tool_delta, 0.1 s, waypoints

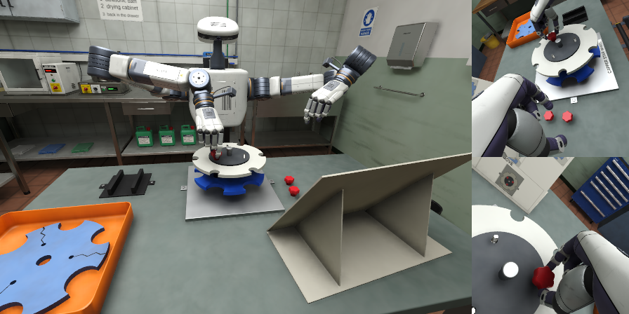R -58 280 616, 1 100 0, 36 -1 -93, 16, tips 12 25 124, 15 68 125, 6 45 63, -10 43 56, -22 42 51. L 278 195 723, -9 99 15, 86 0 50, 26, tips 15 -18 124, 15 -75 126, 7 -43 74, -10 -40 66, -21 -40 59. Base. Camera 420, 1 44 90, 100 -3 0

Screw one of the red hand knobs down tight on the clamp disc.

R503499500500500500486t510516496i502485495m500500501r500500500l501499500 L499501499500500500501t500500500i500500500m500500500r500500499l499500499 B500500500
